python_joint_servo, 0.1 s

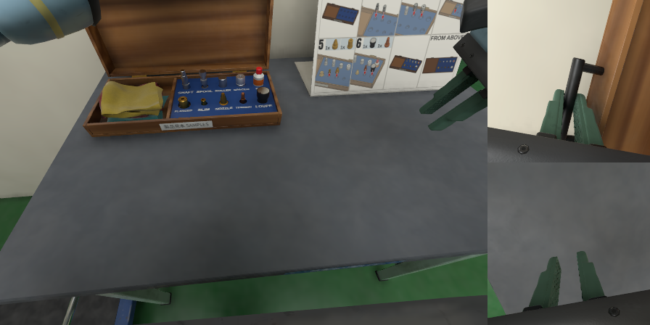R joints 144 70 -83 119 -78 97 -39, 461 -323 142, 18 8 -98, 98 -1 18, 22. L joints 135 19 -85 62 -138 44 -34, 843 108 257, 95 -16 -28, -28 -1 -96, 14. Torso joints 262. Base. Head -4 53. Camera 231 -5 354, 60 -4 -80, -7 -100 0
right.servo_j([2.514, 1.215, -1.456, 2.079, -1.358, 1.693, -0.675])
right.gripper.move(0.022)
left.servo_j([2.356, 0.324, -1.478, 1.080, -2.408, 0.759, -0.586])
left.gripper.move(0.014)
torso.move(0.262)
base.move(0.000, 0.000, 0.000)
head.move(-0.069, 0.926)

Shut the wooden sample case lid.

right.servo_j([2.514, 1.215, -1.456, 2.080, -1.358, 1.693, -0.674])
left.servo_j([2.363, 0.365, -1.473, 1.176, -2.420, 0.814, -0.552])
left.gripper.move(0.011)
